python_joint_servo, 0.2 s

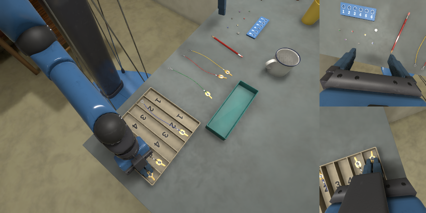R joints 11 -1 88 -1 -57 1, 523 -306 21, 48 -11 -87, -21 -98 1, 9. L joints 33 -3 111 2 -94 144, 406 418 120, 22 11 -97, -4 -99 -12, 94. Torso joints 773. Camera 598 -304 625, -26 31 -91, 80 59 -3
right.servo_j([0.197, -0.025, 1.529, -0.012, -0.988, 0.013])
right.gripper.move(0.009)
left.servo_j([0.571, -0.057, 1.944, 0.029, -1.643, 2.521])
left.gripper.move(0.094)
torso.move(0.773)

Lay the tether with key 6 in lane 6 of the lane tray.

right.servo_j([0.197, -0.027, 1.545, -0.013, -1.001, 0.014])
right.gripper.move(0.018)
